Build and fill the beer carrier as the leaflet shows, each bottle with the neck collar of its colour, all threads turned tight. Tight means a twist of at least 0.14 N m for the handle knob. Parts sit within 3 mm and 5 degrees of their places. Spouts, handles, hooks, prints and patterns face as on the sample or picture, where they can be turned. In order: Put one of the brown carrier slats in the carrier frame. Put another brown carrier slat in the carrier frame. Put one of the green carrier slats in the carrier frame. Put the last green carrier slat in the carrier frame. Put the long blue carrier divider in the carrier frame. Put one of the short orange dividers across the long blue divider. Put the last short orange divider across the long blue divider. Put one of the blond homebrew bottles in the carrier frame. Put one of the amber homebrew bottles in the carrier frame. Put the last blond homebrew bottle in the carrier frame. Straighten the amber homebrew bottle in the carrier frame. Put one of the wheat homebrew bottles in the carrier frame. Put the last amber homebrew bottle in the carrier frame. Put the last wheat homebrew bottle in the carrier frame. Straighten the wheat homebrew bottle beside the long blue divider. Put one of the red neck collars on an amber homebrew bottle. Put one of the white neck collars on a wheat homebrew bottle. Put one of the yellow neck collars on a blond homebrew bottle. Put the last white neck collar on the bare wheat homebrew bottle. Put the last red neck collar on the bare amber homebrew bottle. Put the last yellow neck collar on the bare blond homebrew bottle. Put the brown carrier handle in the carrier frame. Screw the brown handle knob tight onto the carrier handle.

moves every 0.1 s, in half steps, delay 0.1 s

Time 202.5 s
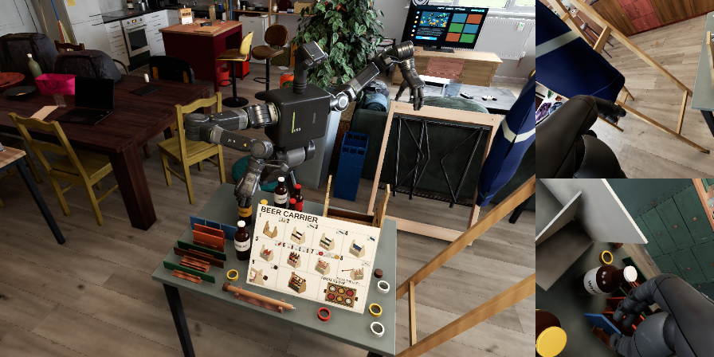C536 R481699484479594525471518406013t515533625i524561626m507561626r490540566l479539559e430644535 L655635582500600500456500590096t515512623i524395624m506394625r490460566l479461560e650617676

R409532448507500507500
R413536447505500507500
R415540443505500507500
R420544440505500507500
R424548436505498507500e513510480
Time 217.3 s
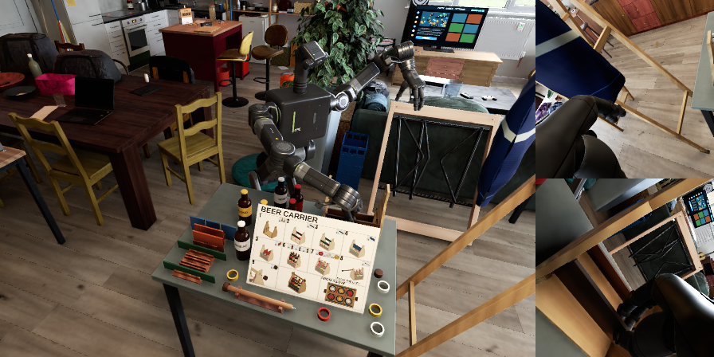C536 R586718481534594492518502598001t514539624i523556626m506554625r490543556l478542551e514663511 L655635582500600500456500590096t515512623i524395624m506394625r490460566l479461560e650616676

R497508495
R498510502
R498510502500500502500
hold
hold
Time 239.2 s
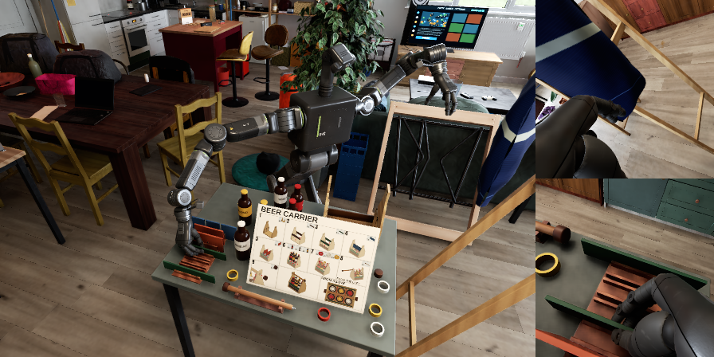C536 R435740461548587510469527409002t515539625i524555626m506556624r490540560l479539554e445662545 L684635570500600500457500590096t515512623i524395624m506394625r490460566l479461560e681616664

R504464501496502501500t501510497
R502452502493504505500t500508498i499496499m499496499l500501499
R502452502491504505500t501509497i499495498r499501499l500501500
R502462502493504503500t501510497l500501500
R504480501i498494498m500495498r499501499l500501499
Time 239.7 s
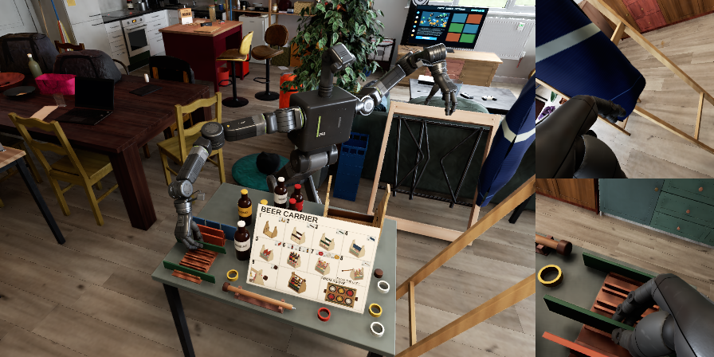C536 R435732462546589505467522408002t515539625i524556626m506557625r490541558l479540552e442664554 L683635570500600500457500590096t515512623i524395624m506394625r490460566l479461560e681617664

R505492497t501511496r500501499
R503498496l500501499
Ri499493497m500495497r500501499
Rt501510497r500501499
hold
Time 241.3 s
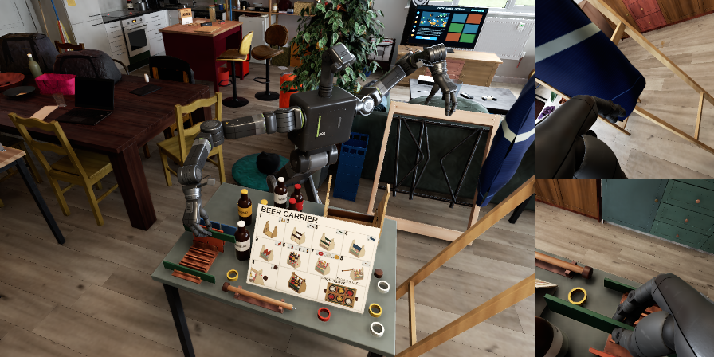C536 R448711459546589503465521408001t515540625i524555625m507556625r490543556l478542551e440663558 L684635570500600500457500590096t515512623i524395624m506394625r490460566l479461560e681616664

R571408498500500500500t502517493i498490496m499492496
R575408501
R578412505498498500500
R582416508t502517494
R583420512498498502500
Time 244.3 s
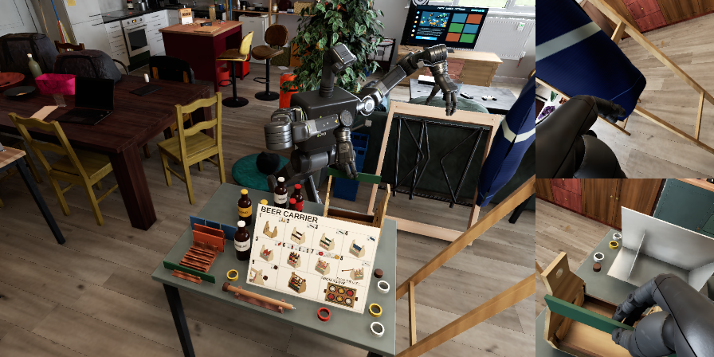C536 R591687514539592497472509405001t515539625i524555625m506556625r490543556l478542551e509635502 L684635570500600500457500590096t515512623i524395624m506394625r490460566l479461560e681616664

R523592507t502516494i498492497e546546489
R512572504t502518494i498491497m499492496
R504550501t502517494
R500524500t501514495
R498508500t501511496i499492497m500494497
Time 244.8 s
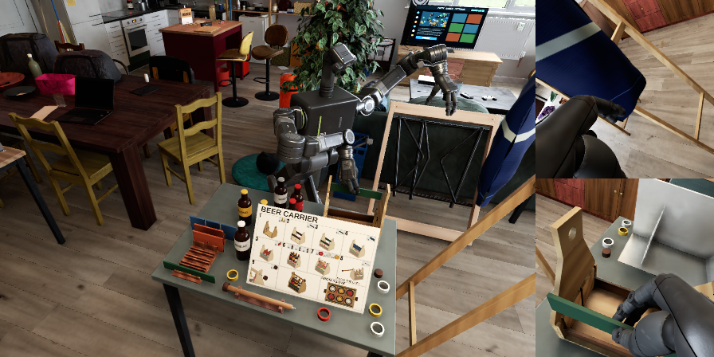C536 R596705516539592496472508404001t515540625i523556626m506556625r490543556l478542551e521646499 L684635570500600500457500590096t515512623i524395624m506394625r490460566l479461560e681616664

hold
R498498500
Ri498493497
hold
R496498499
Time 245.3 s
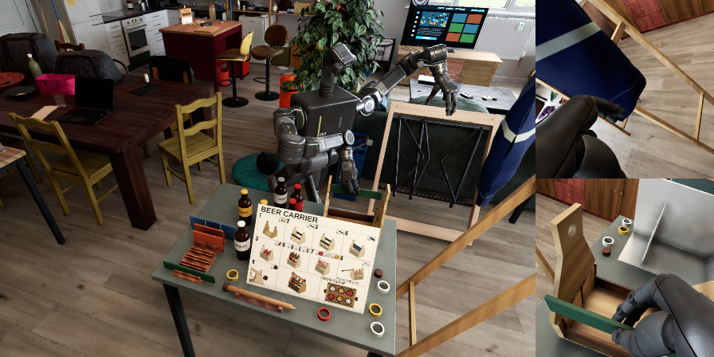C536 R596707516539592496472508404001t515539625i524555625m506556624r490543556l478542551e521647499 L684635570500600500457500590096t515512623i524395624m506394625r490460566l479461560e681616664

R494498499
hold
hold
hold
R497504493500498500500
R496508489498496500500
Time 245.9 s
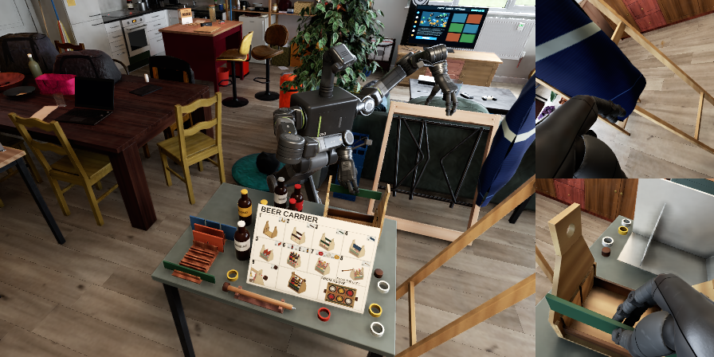C536 R595706516539592496472508404001t515539625i523555625m506556624r490543556l478542551e521647499 L684635570500600500457500590096t515512623i524395624m506394625r490460566l479461560e681616664

R496512489498496498500
R497516493
R498522498500498500500
R500526500
R500528500
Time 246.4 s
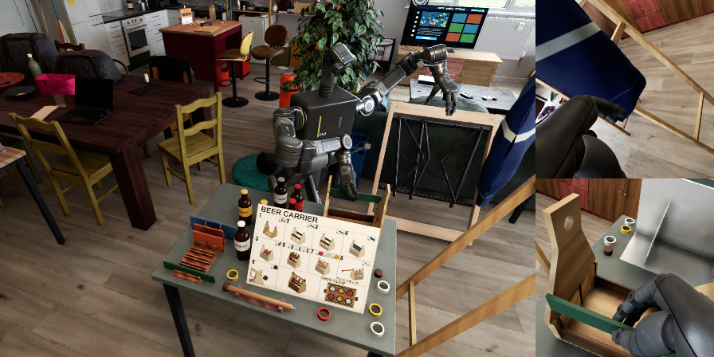C536 R595711514540592496475507403001t515539625i523555625m506556624r490543556l478542551e519650498 L684635570500600500457500590096t515512623i524395624m506394625r490460566l479461560e681616664

R498528500
R498528500e504514499
R498524500e508512501
R498516502e508508501
R498508502
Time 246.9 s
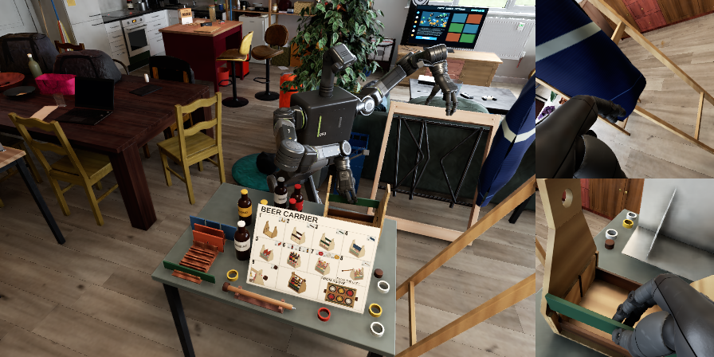C536 R595718514540592496475507403002t515539625i523555625m506556624r490543556l478542551e520654498 L684635570500600500457500590096t515512623i524395624m506394625r490460566l479461560e681616664

R497504495
R495500491
R498500498
R499500506
R500500502
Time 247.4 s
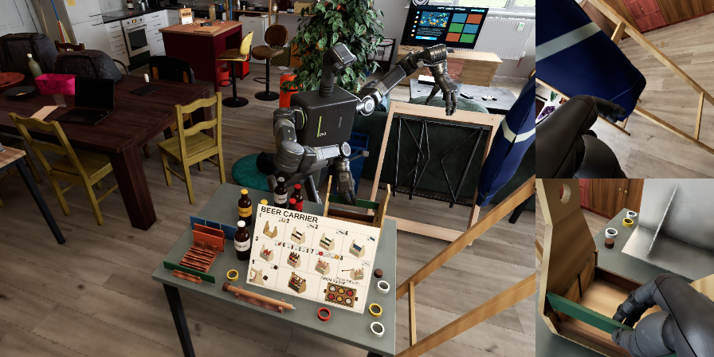C536 R595719514540592496475507403002t515539625i523555625m506556624r490543556l478542551e520655498 L684635570500600500457500590096t515512623i524395624m506394625r490460566l479461560e681616664

R497500493
R497502493
R498504500
hold
hold
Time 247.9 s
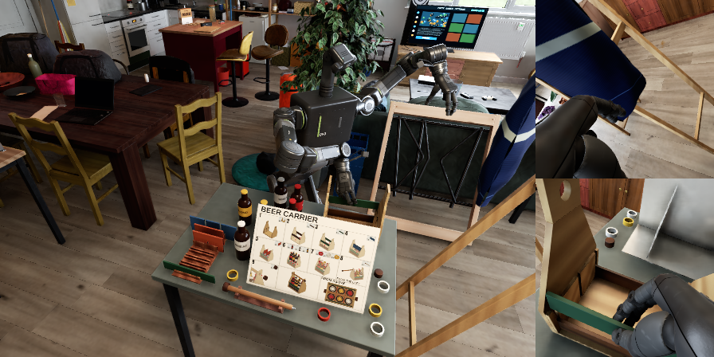C536 R595720514540592496475507403001t515539625i523555625m506556624r490543556l478542551e520655498 L684635570500600500457500590096t515512623i524395624m506394625r490460566l479461560e681616664

R498500500
hold
hold
hold
R498490500
R498482500
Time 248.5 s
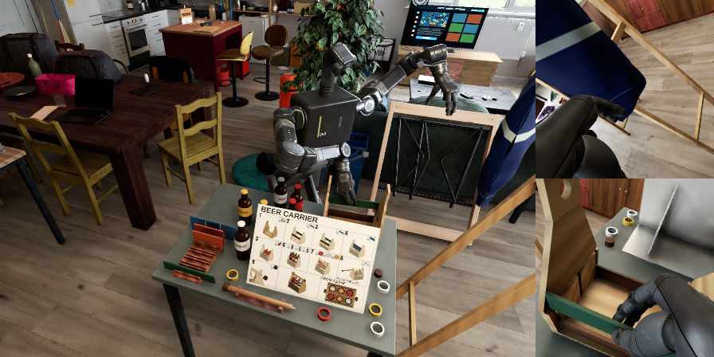C536 R595720514540592496475507403001t515539625i523555625m506556624r490543556l478542551e520656498 L684635570500600500457500590096t515512623i524395624m506394625r490460566l479461560e681616664

hold
hold
hold
R500498498500500502500
R500498498497500504500
R502498498497500504500
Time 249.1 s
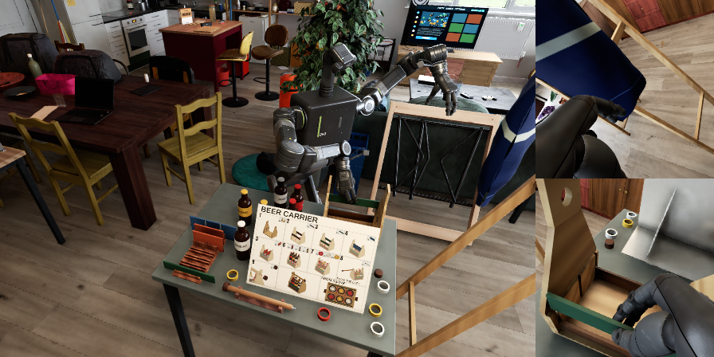C536 R595718514539592496475507403001t515539625i523555625m506556624r490543556l478542551e520654498 L684635570500600500457500590096t515512623i524395624m506394625r490460566l479461560e681616664

R500500498499500504500
R500502498
R498504498
R500504502
R501502504m500494497
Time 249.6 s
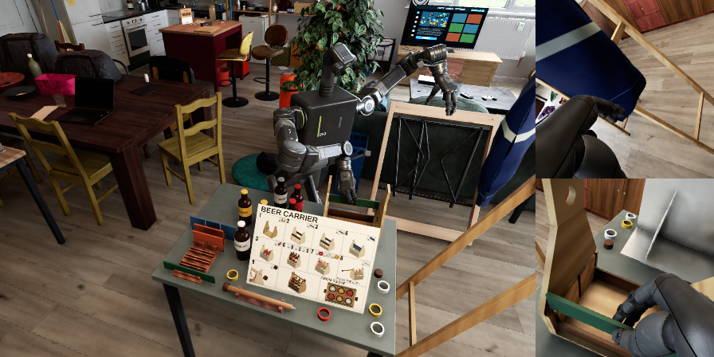C536 R595719514537593495475505403001t515539625i523555625m506556624r490543556l478542551e522654498 L684635570500600500457500590096t515512623i524395624m506394625r490460566l479461560e681616664

R498500500
R497500493t501513496e494494499
R499502496t501512496e500496500
R499502504e510496501
R499504504t502514495m499494497e508504501
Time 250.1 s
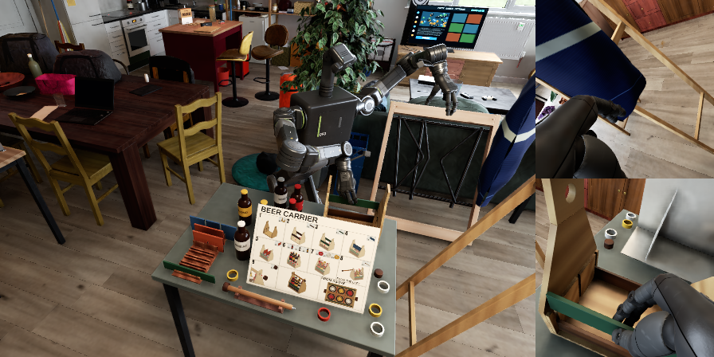C536 R595719514537593495475505403001t515539625i523555625m506555624r490543556l478542551e522654498 L684635570500600500457500590096t515512623i524395624m506394625r490460566l479461560e681616664

R498504498t501512496i499494498e500502500
Re498500500
R499500496t502514496i499493498
Rt502516494i499492497m500493496
Rt503518494i498491497m500492496
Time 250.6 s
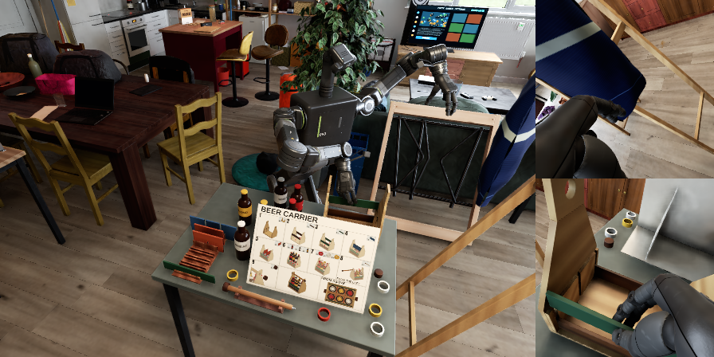C536 R595720514537593495475505403001t515539625i523555625m506555624r490543556l478542551e523654498 L684635570500600500457500590096t515512623i524395624m506394625r490460566l479461560e681617664

hold
R500492498
R500484498
hold
R498494500t502515495i499492497m499493497
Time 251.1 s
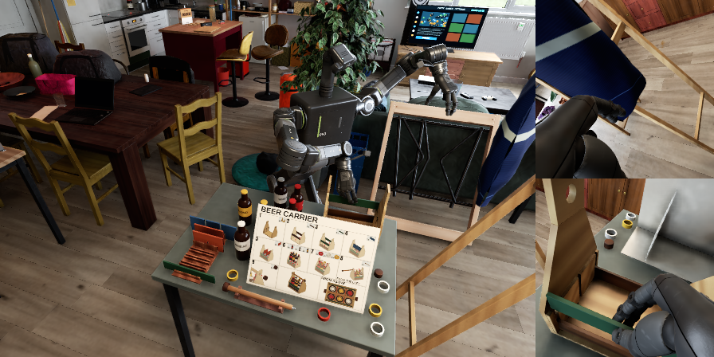C536 R596719514537593495475505403001t515539625i523555626m506555624r490543556l478542551e522653498 L684635570500600500457500590096t515512623i524395624m506394625r490460566l479461560e681616664

Rt502517494i499491496
Rt502512496i499493497m499494497
Ri499494497
R498500498500498498500
R498502498m500495498
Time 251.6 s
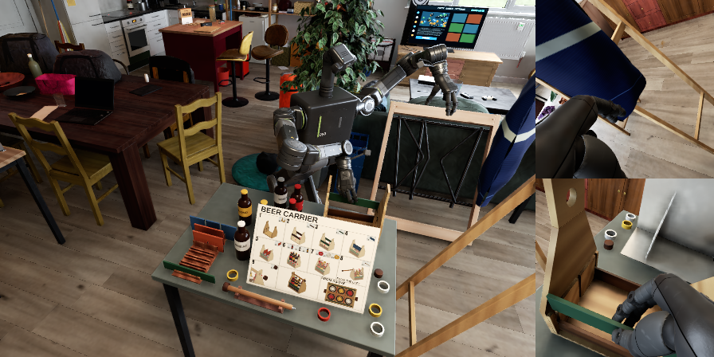C536 R595718514537593495475505403001t515539625i524555625m506555624r490543556l478542551e522653498 L684635570500600500457500590096t515512623i524395624m506394625r490460566l479461560e681616664

R498502498503498496500
R498502498
R500502500
R500504502500500498500
R498502498
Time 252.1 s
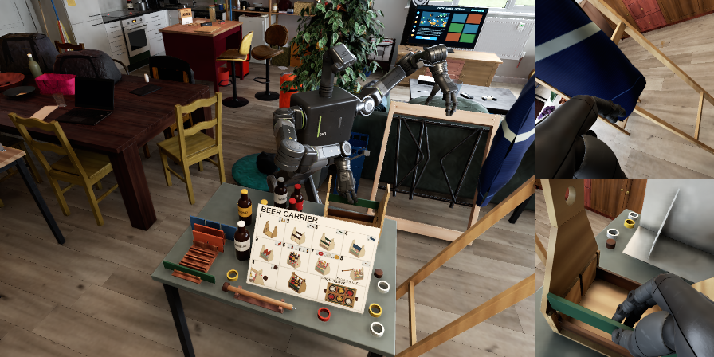C536 R596718514539592497477507403002t515539625i524555625m506555624r490543556l478542551e521654498 L684635570500600500457500590096t515512623i524395624m506394625r490460566l479461560e681616664

R497502493
R498500498
R499502504
R500502500
R499502494
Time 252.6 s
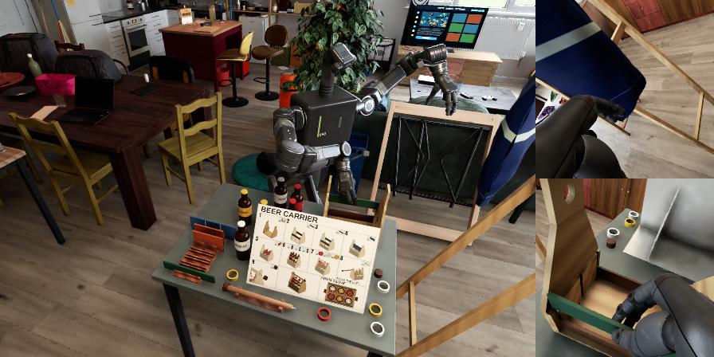C536 R595719515539592497476507403001t515539625i524555625m506555624r490543556l478542551e520654498 L684635570500600500457500590096t515512623i524395624m506394625r490460566l479461560e681616664

R499502494t502514495i498493498m500494497
R500504498t503516495
Rt503517493i498492497m500493496
Rt503518493i498491496
hold
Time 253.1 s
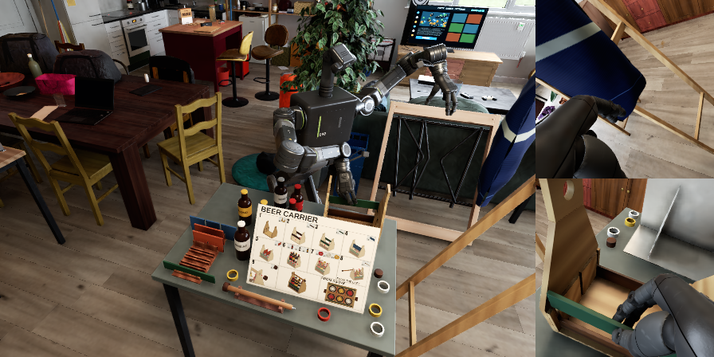C536 R595720514540592497477507403001t515539625i523555625m506555624r490543556l478542551e520655498 L684635570500600500457500590096t515512623i524395624m506394625r490460566l479461560e681616664

R498500500t502513496i499494498m499495498
R498498500
R498490500
R498484500
R496486499
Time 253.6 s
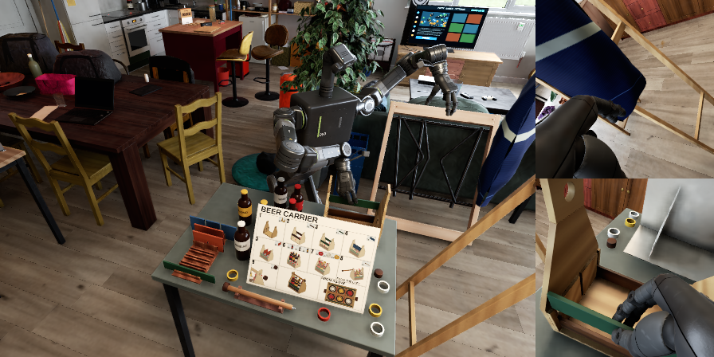C536 R596719514540592497477507403002t515539625i524555625m506555624r490543556l478542551e520655498 L684635570500600500457500590096t515512623i524395624m506394625r490460566l479461560e681616664

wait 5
R498500500
hold
hold
hold
R498500500500500502500
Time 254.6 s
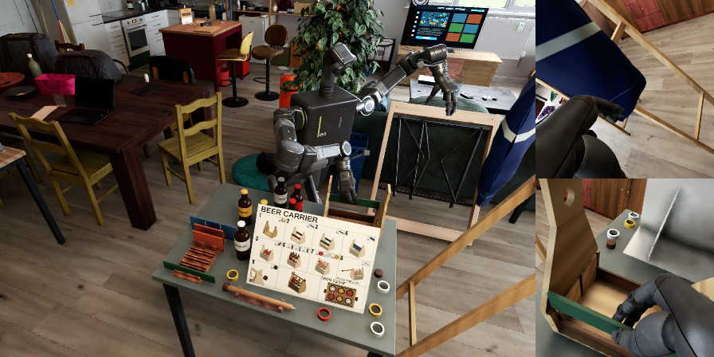C536 R596718514539592497477507403002t516539625i524555625m506555624r490543556l478542551e520654498 L684635570500600500457500590096t515512623i524395624m506394625r490460566l479461560e681616664

R500500500497500504500
R500500500497500506500
R500500498
R498502498500498502500
R498502498
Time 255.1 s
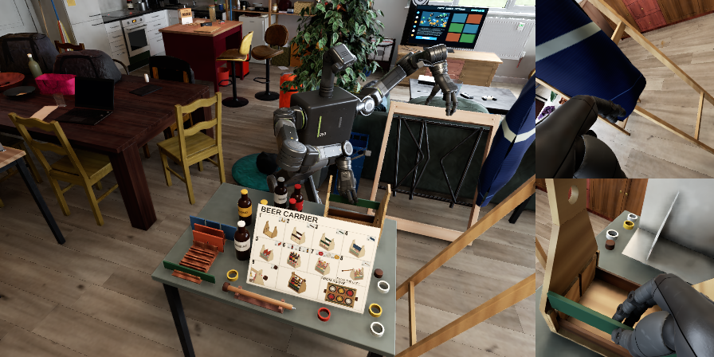C536 R596718514537593496476505403002t515539625i524555625m506555624r490543556l478542551e522654498 L684635570500600500457500590096t515512623i524395624m506394625r490460566l479461560e681616664

R498502502
R499502504
R498502500
R497500493
R496500497
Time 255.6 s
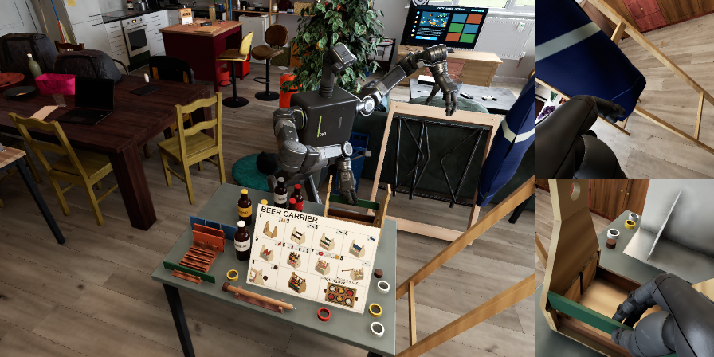C536 R596719514536593496477505403002t515539625i524555625m506555624r490543556l478542551e522654498 L684635570500600500457500590096t515512623i524395624m506394625r490460566l479461560e681616664

R499500504
R499502504
R498504498e508496503
hold
hold
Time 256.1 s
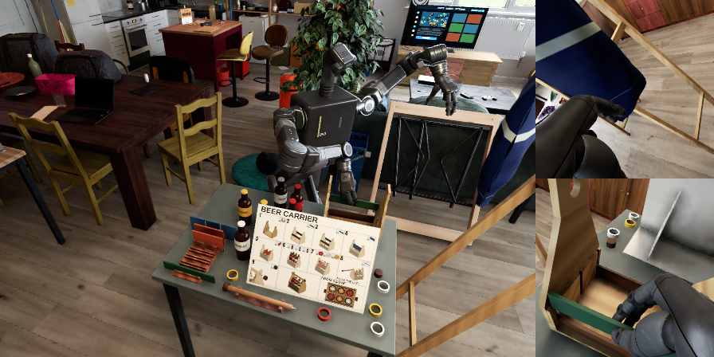C536 R596720514536593496477505403002t516539625i524555626m506555624r490543556l478542551e522654498 L684635570500600500457500590096t515512623i524395624m506394625r490460566l479461560e681616664

R498498500500500500500
hold
R498500500
R498512500498500500500
R498524500
R498532500496500499500
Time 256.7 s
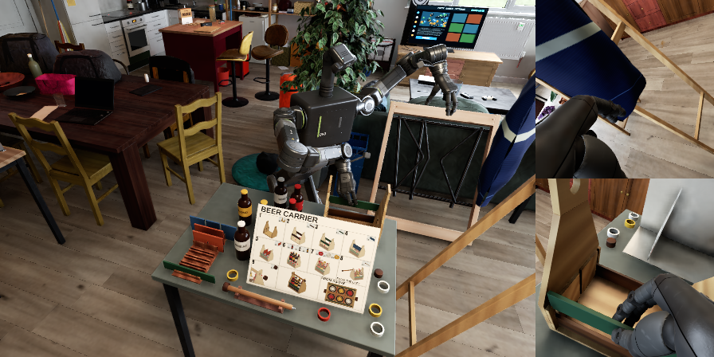C536 R596722514536593495477504403002t516539625i524555626m506555624r490543556l478542551e523655498 L684635570500600500457500590096t515512623i524395624m506394625r490460566l479461560e681616664

R500534500
R500532500
R498524500498500498500
R498512500
R498504500500500500500
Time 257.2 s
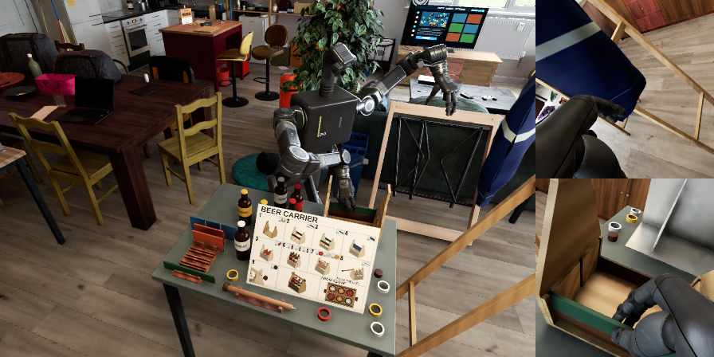C536 R596730514537593493477502403001t516539625i524555625m506555624r490543556l478542551e525661498 L684635570500600500457500590096t515512623i524395624m506394625r490460566l479461560e681616664

Ri499492497
hold
Rt501511497i499494498m500495498
Rt500504499i499498499m500498499
Rt500499500i499501500m500501500
Ri499502500m500502500
Rt500498500i500502500m500502500
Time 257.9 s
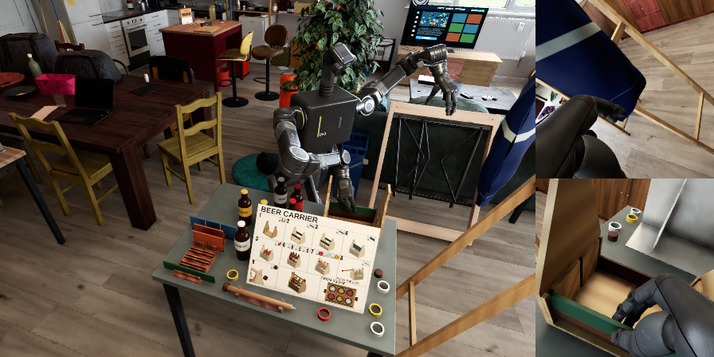C536 R596730514537593493477502403003t516538625i524556625m506556624r490543556l478542551e525661498 L684635570500600500457500590096t515512623i524395624m506394625r490460566l479461560e681616664

Rt500498500i500503500m500503500
Rt500494499i500505500m500505500r500499501l500499501
Rt500496499i500503500r500498504
Rm500501501r500499504l501498505
Rr500499507l500499503
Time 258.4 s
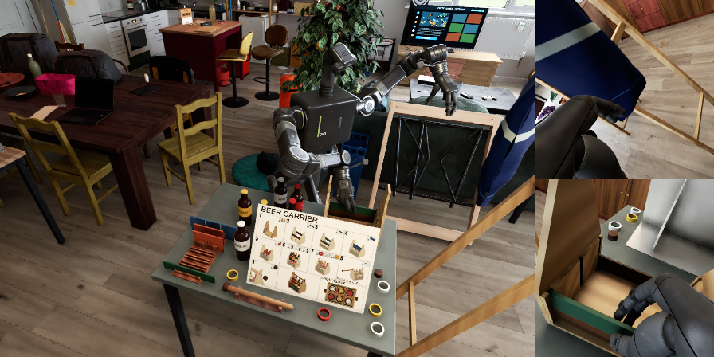C536 R596730514537593493477502403014t516533624i524561625m506561624r490541558l478541552e525661498 L684635570500600500457500590096t515512623i524395624m506394625r490460566l479461560e681616664

R498496498m500499501l501499506
R498478498r500499505e500482500
R498454498r500500502l501499504e496468499
R496426489t499500500r500500502l500500502e482450499
R493408477l500500501e467438501
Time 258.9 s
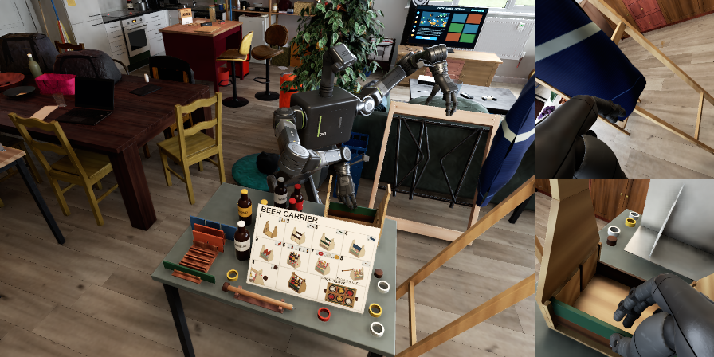C536 R596724514537593493477502403013t516532624i524561625m506561626r490540565l479539559e524658498 L684635570500600500457500590096t515512623i524395624m506394625r490460566l479461560e681616664

R488398460e449432505
R480406444e434442511
R465414432500500502500e421452515
R454422429e412460520
R439430431501502504500
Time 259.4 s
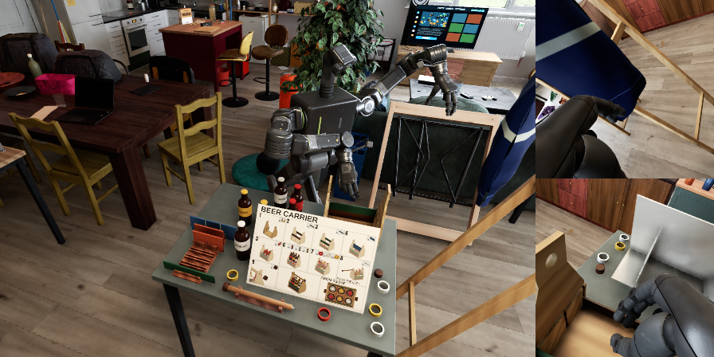C536 R590700501536593493477502403013t515532624i524561625m506561626r490540566l479539559e510643500 L684635570500600500457500590096t515512623i524395624m506394625r490460566l479461560e681617664

R424442436501502506500
R409454446501502508500
R401462455501502508500
R396470463501502506500e402504550
R393474468503502507500
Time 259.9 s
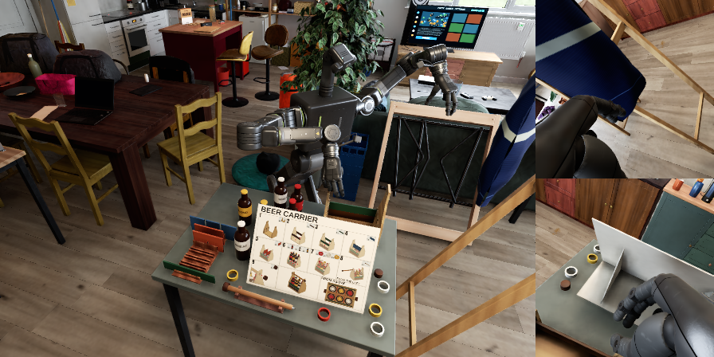C536 R571687488531595494476502403013t515532624i524561625m506561626r490540566l479539559e484639508 L684635570500600500457500590096t515512623i524395624m506394625r490460566l479461560e681616664

R391476472503502508500
R391478474501502508500
R393478474501502508500
R391476474501504506500
R393476472501502506500
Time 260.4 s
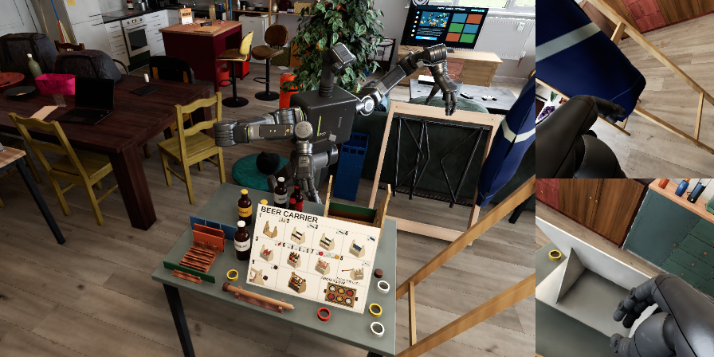C536 R539680480524597495474502404013t515532624i524561625m506561626r490540566l479539559e460646524 L684635570500600500457500590096t515512623i524395624m506394625r490460566l479461560e681616664

R391476470501502508500
R393478468503502508500
R393480468503502508500
R394488466501502508500
R394496462501502508500
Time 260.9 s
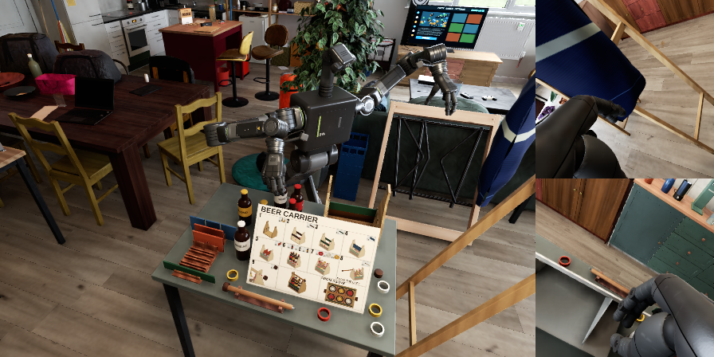C536 R510675473518598497472502404013t515532624i524561625m506561626r490540566l479539559e448654539 L684635570500600500457500590096t515512623i524395624m506394625r490460566l479461560e681616664

R397508461501502508500
R399518461501502508500
R403534460501504508500e490522525
R407546458501504508500e493520521
R411556459503502508500e495516520
